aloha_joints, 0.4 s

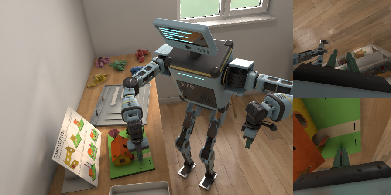R joints 110 11 -99 58 -89 67 0, 646 -50 53, 14 15 -98, -74 67 -1, 2. L joints 125 93 -97 132 -89 92 -51, 331 417 152, 0 0 -100, 100 0 0, 30. Torso joints 418. Base. Camera 1228 553 1036, -62 -54 -57, -60 79 -10
[2.175, 1.623, -1.691, 2.300, -1.554, 1.608, -0.894, 0.27, 1.928, 0.189, -1.734, 1.020, -1.556, 1.161, -0.001, 0.02, 0.418, 0.000, 0.000, 0.000]

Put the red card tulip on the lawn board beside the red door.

[2.175, 1.623, -1.691, 2.301, -1.554, 1.608, -0.894, 0.27, 1.907, 0.182, -1.736, 0.999, -1.557, 1.150, -0.014, 0.00, 0.418, 0.000, 0.000, 0.000]
